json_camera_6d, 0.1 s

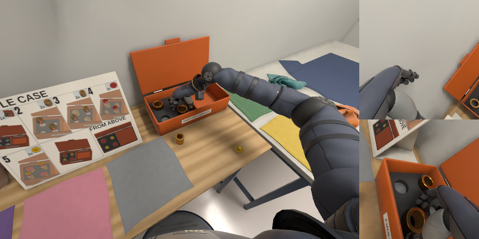R 8 -51 651, 0 64 77, -95 -23 19, 60, tips 15 9 124, 24 85 126, 6 84 126, -10 41 65, -22 40 58. L -189 -355 280, 0 64 77, 14 76 -64, 96, tips 15 12 123, 21 -106 124, 4 -106 125, -13 -107 122, -28 -104 102. Base. Head -8 50. Camera 1385, 0 -64 -77
{"right": {"position": [0.008, -0.051, 0.651], "rotation": [-0.300, 0.735, -0.608, -0.954, -0.230, 0.193], "gripper": 0.060, "thumb": [0.015, 0.009, 0.124], "index": [0.024, 0.085, 0.126], "middle": [0.006, 0.084, 0.126], "ring": [-0.010, 0.041, 0.065], "little": [-0.022, 0.040, 0.058]}, "left": {"position": [-0.189, -0.355, 0.280], "rotation": [0.990, -0.106, 0.089, 0.138, 0.759, -0.636], "gripper": 0.096, "thumb": [0.015, 0.012, 0.123], "index": [0.021, -0.106, 0.124], "middle": [0.004, -0.106, 0.125], "ring": [-0.013, -0.107, 0.122], "little": [-0.028, -0.104, 0.102]}, "base": [0.000, 0.000, 0.000], "head": [-0.139, 0.874]}

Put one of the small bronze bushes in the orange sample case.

{"right": {"position": [0.008, -0.055, 0.646], "rotation": [-0.300, 0.735, -0.608, -0.954, -0.230, 0.193], "gripper": 0.060, "thumb": [0.015, 0.009, 0.124], "index": [0.024, 0.085, 0.126], "middle": [0.007, 0.084, 0.126], "ring": [-0.010, 0.040, 0.066], "little": [-0.022, 0.040, 0.059]}, "left": {"position": [-0.189, -0.355, 0.279], "rotation": [0.990, -0.106, 0.089, 0.138, 0.759, -0.636], "gripper": 0.096, "thumb": [0.015, 0.012, 0.123], "index": [0.021, -0.106, 0.124], "middle": [0.004, -0.106, 0.125], "ring": [-0.013, -0.107, 0.122], "little": [-0.028, -0.104, 0.102]}, "base": [0.000, 0.000, 0.000], "head": [-0.138, 0.873]}
